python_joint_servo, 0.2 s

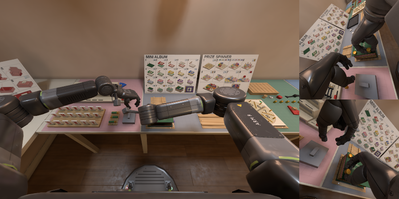R joints 77 15 -99 113 37 -97 109, 404 5 78, 0 0 -100, 99 -17 0, 15, tips 13 30 125, 24 59 125, 6 61 125, -10 42 56, -22 42 51. L joints 79 47 -89 105 81 -48 -2, 463 104 114, 0 0 -100, -50 87 0, 28, tips 15 -25 125, 24 -68 125, 6 -68 126, -10 -40 66, -21 -39 59. Torso joints 313. Base. Head 0 47. Camera 85 2 602, 66 0 -75, 0 -100 0
right.servo_j([1.352, 0.270, -1.731, 1.973, 0.652, -1.684, 1.910])
right.gripper.move(0.015)
right.move_thumb(0.013, 0.030, 0.125)
right.move_index(0.024, 0.059, 0.125)
right.move_middle(0.006, 0.061, 0.125)
right.move_ring(-0.010, 0.042, 0.056)
right.move_little(-0.022, 0.042, 0.051)
left.servo_j([1.382, 0.819, -1.552, 1.839, 1.411, -0.830, -0.029])
left.gripper.move(0.028)
left.move_thumb(0.015, -0.025, 0.125)
left.move_index(0.024, -0.068, 0.125)
left.move_middle(0.006, -0.068, 0.126)
left.move_ring(-0.010, -0.040, 0.066)
left.move_little(-0.021, -0.039, 0.059)
torso.move(0.313)
base.move(0.000, 0.000, 0.000)
head.move(0.002, 0.820)

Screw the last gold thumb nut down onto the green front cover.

right.servo_j([1.423, 0.413, -1.801, 2.046, 0.629, -1.315, 1.545])
right.gripper.move(0.023)
right.move_thumb(0.014, 0.027, 0.124)
right.move_index(0.024, 0.065, 0.125)
right.move_middle(0.006, 0.065, 0.125)
right.move_ring(-0.010, 0.041, 0.058)
right.move_little(-0.022, 0.041, 0.053)
left.servo_j([1.382, 0.818, -1.553, 1.840, 1.408, -0.831, -0.027])
left.move_ring(-0.010, -0.041, 0.066)
